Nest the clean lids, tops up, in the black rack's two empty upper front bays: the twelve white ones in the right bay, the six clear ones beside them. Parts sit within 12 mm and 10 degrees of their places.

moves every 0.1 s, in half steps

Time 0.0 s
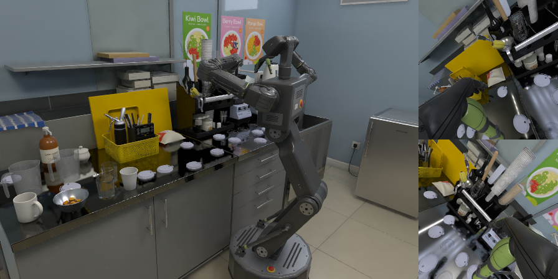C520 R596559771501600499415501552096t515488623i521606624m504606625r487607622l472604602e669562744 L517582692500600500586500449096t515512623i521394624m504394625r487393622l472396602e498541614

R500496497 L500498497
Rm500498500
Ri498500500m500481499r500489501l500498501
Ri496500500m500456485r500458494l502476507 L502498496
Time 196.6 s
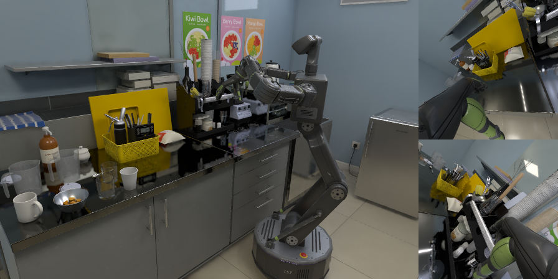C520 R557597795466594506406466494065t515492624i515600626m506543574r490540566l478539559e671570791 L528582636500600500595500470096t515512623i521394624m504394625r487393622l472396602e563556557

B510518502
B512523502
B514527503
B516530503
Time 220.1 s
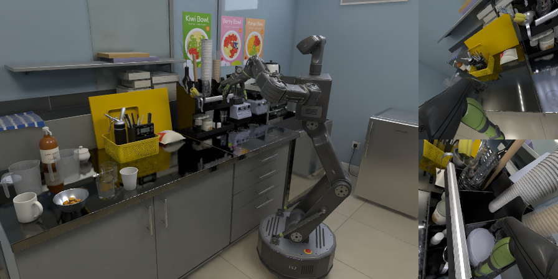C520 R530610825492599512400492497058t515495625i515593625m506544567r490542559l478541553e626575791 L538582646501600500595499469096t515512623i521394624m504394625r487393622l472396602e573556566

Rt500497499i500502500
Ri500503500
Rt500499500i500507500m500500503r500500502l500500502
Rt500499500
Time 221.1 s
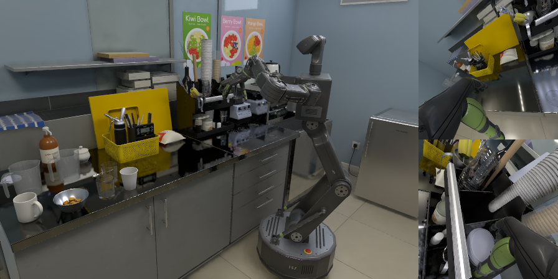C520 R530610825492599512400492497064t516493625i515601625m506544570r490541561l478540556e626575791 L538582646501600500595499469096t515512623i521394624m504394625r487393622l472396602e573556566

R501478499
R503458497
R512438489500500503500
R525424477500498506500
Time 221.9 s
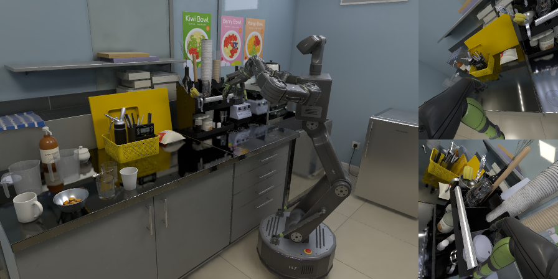C520 R543595813480597511402481496066t515492624i515602625m506543573r490541564l479540558e645573799 L538582646501600500595499469096t515512623i521394624m504394625r487393622l472396602e573556566

R574510427495496518500
R573510426495496518500
R564508434495496515500r500499501
R545506452497496511500
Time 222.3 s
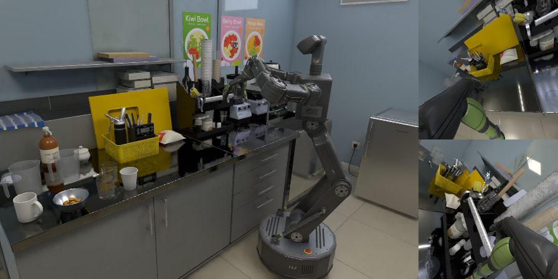C520 R557597799468594508405468494065t515492624i515601625m506544574r490541565l478540559e668574802 L538582646501600500595499469096t515512623i521394624m504394625r487393622l472396602e573556566

R528504471497498508500
R512502486
hold
R501498499
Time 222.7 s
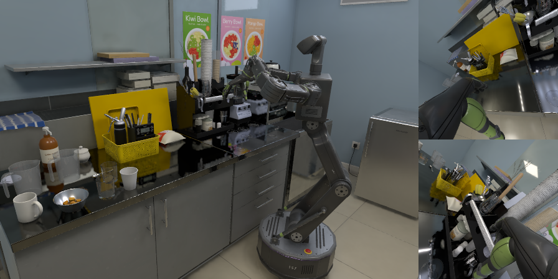C520 R559598797465594507406466494065t515492624i515601625m506544574r490540566l478540559e673573801 L538582646501600500595499469096t515512623i521394624m504394625r487393622l472396602e572556566

hold
B499499503
R503496497 B496492514
B492482532
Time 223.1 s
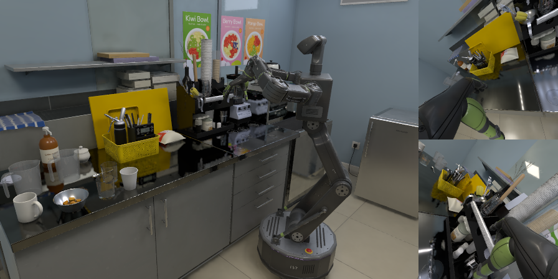C520 R556597794465594506406466491065t515492624i515601625m506544574r490540566l478540559e672573802 L539582644501600500596499472096t515512623i521394624m504394625r487393622l472396602e575556566

B490474546
B489472549
B490477539
B494488521
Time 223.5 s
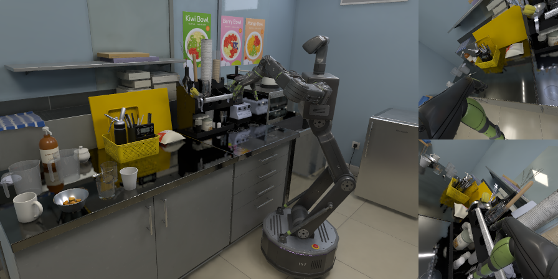C520 R550598792464593501408465479065t515492624i515601625m506544574r490540566l478540559e661573812 L553581640500600500599500485096t515512623i521394624m504394625r487393622l472396602e597556565

hold
hold
hold
hold
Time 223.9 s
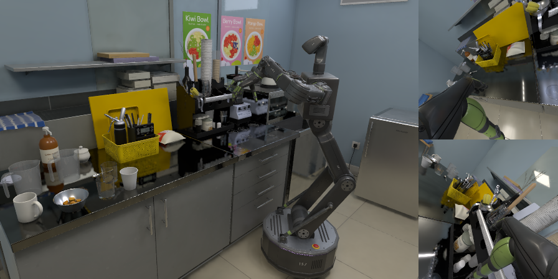C520 R547597789465594502408466479065t515492624i515601625m506544574r490540566l478540559e660573813 L550582637501600500599499485096t515512623i521394624m504394625r487393622l472396602e599556564

hold
hold
hold
hold
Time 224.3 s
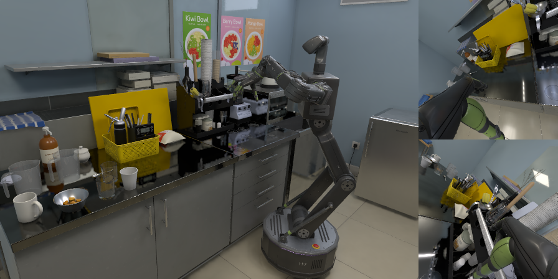C520 R549598791465594501408466479065t515492624i515601625m506544574r490540566l478540559e661573813 L552582639500600500599500485096t515512623i521394624m504394625r487393622l472396602e598556565

hold
R502510496500502497500t500496499i500505499
R503530497502506493500
R501562499503510489500
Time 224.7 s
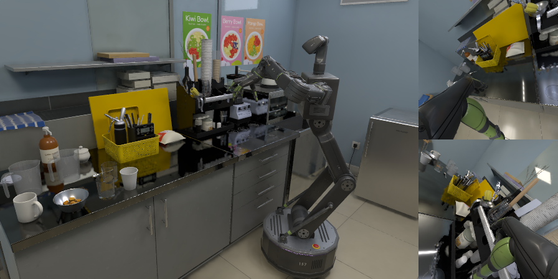C520 R548602790468595503407469482070t515489623i515605624m506544574r490540566l478540559e660574813 L551582638501600500599499485096t515512623i521394624m504394625r487393622l472396602e598556565

R500590497503514486500
R499604496503516483500
R500606494503518483500 L501498499
R500606497503518483500
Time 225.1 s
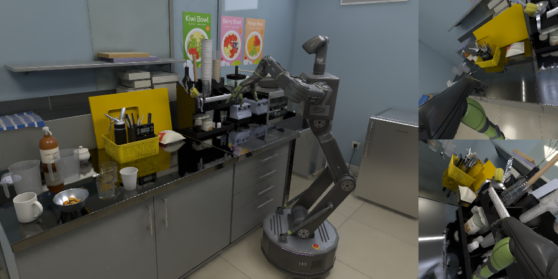C520 R549626790481598508402481493072t515488623i515606623m506544574r490540566l478540559e655579812 L551582638501600500599499485096t515512623i521394624m504394625r487393622l472396602e598556565

R500608497503516483500
R500608497505516482500
R500606497505518482500e457538483
R500604497503516483500e460538480
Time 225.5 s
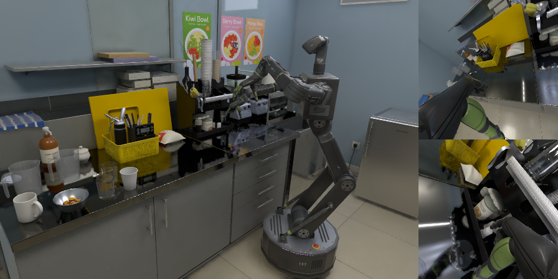C520 R549650790496599512400495505072t515488623i515606623m506544574r490540566l478540559e648587809 L551582638501600500599499485096t515512623i521394624m504394625r487393622l472396602e598556565

R500598497502512487500e465538481
R501576499502508493500
R501546499
R503520497
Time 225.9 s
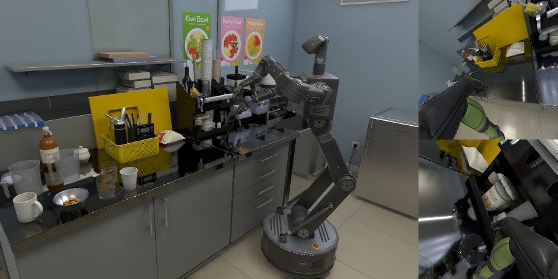C520 R549664789501599513401500510072t515488623i515606623m506544574r490540566l478540559e642593806 L551582638501600500599499485096t515512623i521394624m504394625r487393622l472396602e598556565

hold
hold
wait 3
R501496501
hold
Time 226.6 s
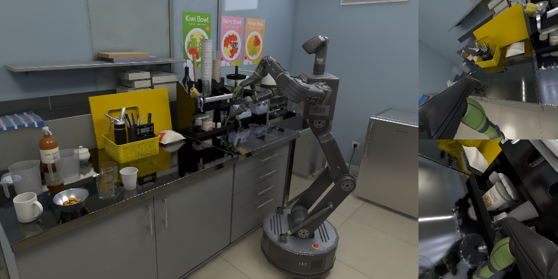C520 R549664789501599513400500510072t515488623i515606623m506544574r490540566l478540559e642594806 L551582638501600500599499485096t515512623i521394624m504394625r487393622l472396602e598556565

hold
R500498500
hold
hold
hold
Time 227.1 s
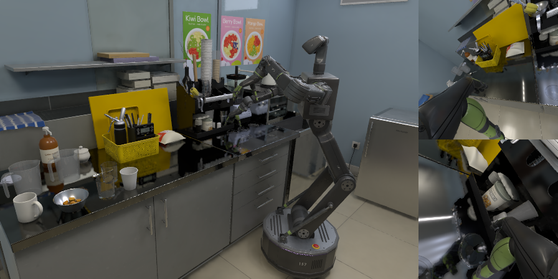C520 R549664790501599513401500510072t515488623i515606623m506544574r490540566l478540559e642594806 L551582638501600500599499485096t515512623i521394624m504394625r487393622l472396602e598556565

R503512497
R504528499
R504540499
R503544500
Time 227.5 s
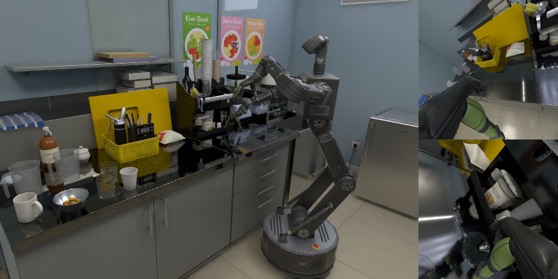C520 R549670790501599513400500510072t515488623i515606623m506544574r490540566l478540559e642596805 L551582638501600500599499485096t515512623i521394624m504394625r487393622l472396602e598556565

R503538500
R501526499
R501514499
hold
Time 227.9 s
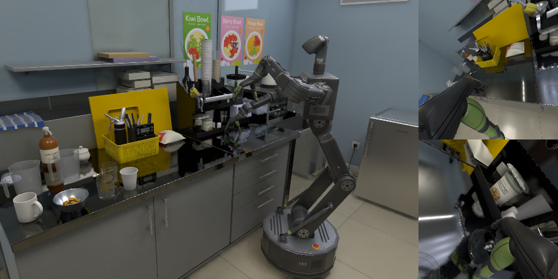C520 R549677789501599513400500510072t515488623i515606623m506544574r490540566l478540559e641599803 L551582638501600500599499485096t515512623i521394624m504394625r487393622l472396602e598556565

hold
Rt501500500
R503498500
Rt501505501i500496501
R501496499t500517502i500488502
R501494499
Rt500509501i500492501
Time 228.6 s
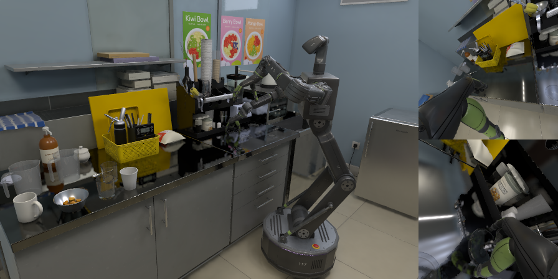C520 R549676789501599513401500510058t514497624i515597625m506544574r490540566l478540559e641599803 L551582638501600500599499485096t515512623i521394624m504394625r487393622l472396602e598556565

Rt501501500
Rt501504501i500491502m500500498r500500498l501500499
Rm500500497r500500497l501500497
Rt500508501i500492501m500500497
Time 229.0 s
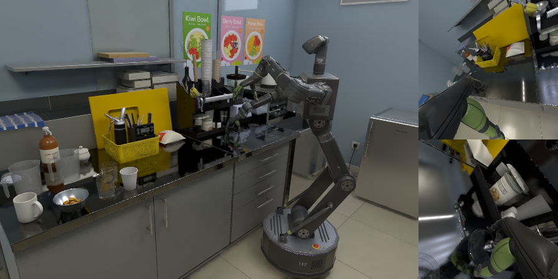C520 R549676789501599513400500510058t515496624i515595626m506544572r490540563l479540557e641599803 L551582638501600500599499485096t515512623i521394624m504394625r487393622l472396602e598556565

Rm500500497r500500497l500500498
Rm500500497r500500497l500500498
R503498500
Rm500500497r500501498l500501498
hold
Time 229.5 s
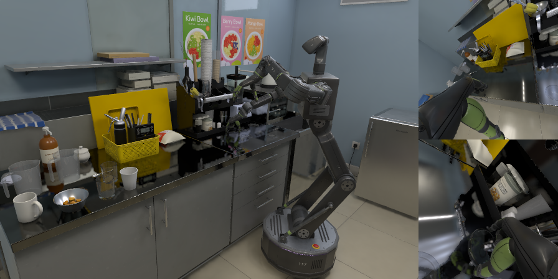C520 R549676790501599513400500510058t515497624i515595625m506544567r490540560l479540554e641599803 L551582638501600500599499485096t515512623i521394624m504394625r487393622l472396602e598556565

hold
R501486499
R501468499
R500438497
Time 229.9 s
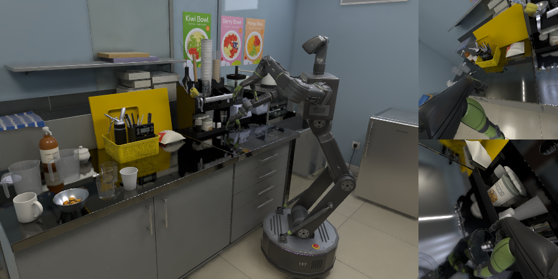C520 R549672790501599513401500510058t515497624i515595625m506544566r490541559l479541554e642598804 L551582638501600500599499485096t515512623i521394624m504394625r487393622l472396602e598556565

R500414494
R497398491501496504500
R495392489498494510500
R493390484498494513500e517460515
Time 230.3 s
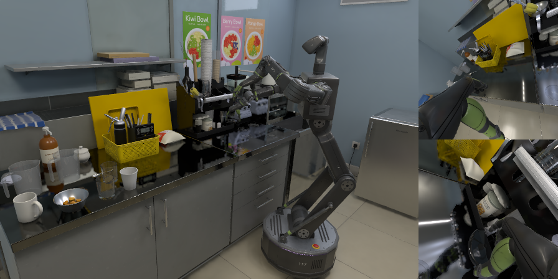C520 R548650788496599513400495507058t515497624i515595625m506544566r490541559l479541554e645590807 L551582638501600500599499485096t515512623i521394624m504394625r487393622l472396602e598556565

R492390483498492516500e512462513
R491390481498490518500e512468510
R489392480498490518500e510474507
R489390480498492516500e504476504
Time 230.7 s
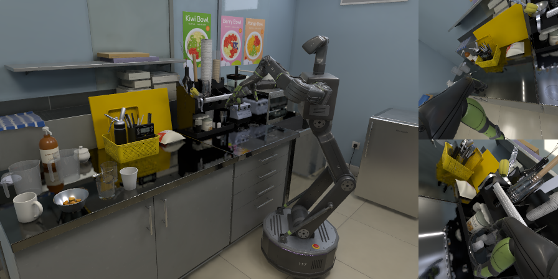C520 R545626784482598511402482501058t515497624i515595625m506544566r490541559l479541554e648583810 L551582638501600500599499485096t515512623i521394624m504394625r487393622l472396602e598556565

R488392481498492516500e500476503
R482392487498490518500
R473396498498490518500t499508501r499501499
R457410521498496507500
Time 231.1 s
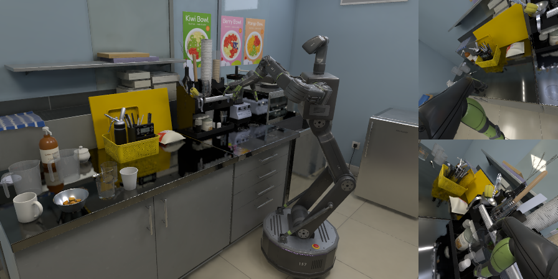C520 R539604782470595508405470495058t514497624i515595625m506544566r490541559l479541554e647578810 L551582638501600500599499485096t515512623i521394624m504394625r487393622l472396602e598556565

R438428542500502494500
R426454559502504484500
R423474570502506479500
R429484570502506479500
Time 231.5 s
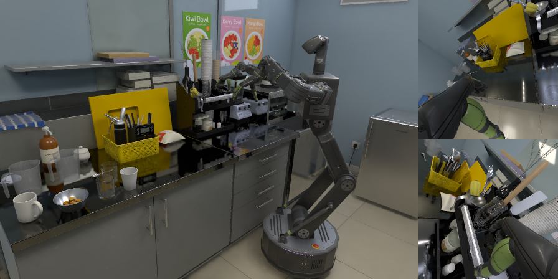C520 R523595796483598509402483498058t514497624i515595625m506544566r490542559l478541554e630575805 L551582638501600500599499485096t515512623i521394624m504394625r487393622l472396602e598556565

R436488566502506482500
R450492552503506486500
R466494537503504492500
R482496522503504494500
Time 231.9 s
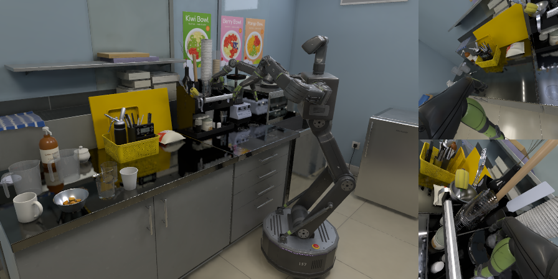C520 R513594806493599510400492500058t514497624i515595625m506544566r490542559l478541554e614570794 L551582638501600500599499485096t515512623i521394624m504394625r487393622l472396602e598556565

hold
hold
R503498500501500501500
R503498500
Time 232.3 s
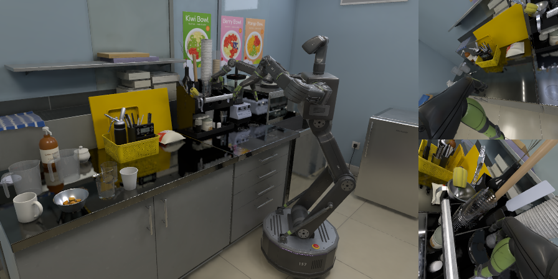C520 R513594807493599511400493501058t514497624i515595625m506544566r490542559l478541554e612569793 L551582638501600500599500485096t515512623i521394624m504394625r487393622l472396602e598556565

hold
R503504500
R503514500
R501524499501500501500
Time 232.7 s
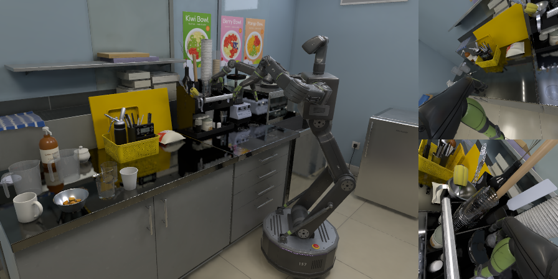C520 R513596807493599512400493501058t514497624i515595625m506544566r490542559l478541554e613570793 L551582638501600500599499485096t515512623i521394624m504394625r487393622l472396602e598556565

R501534499
R501546499
R500552500500500500500e500518500
R500562500500500497500
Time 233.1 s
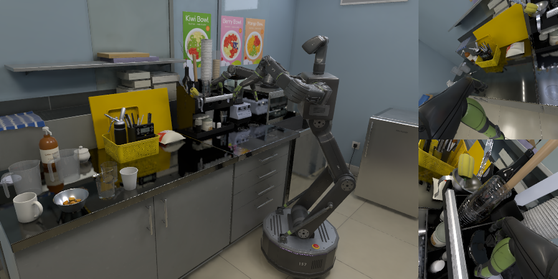C520 R512607807493599512400493501058t514497624i515595625m506544566r490542559l478541554e614574794 L551582638501600500599499485096t515512623i521394624m504394625r487393622l472396602e598556565

R501570501502500496500
R501576499502500496500
R501576499502502496500
R501562499502502496500
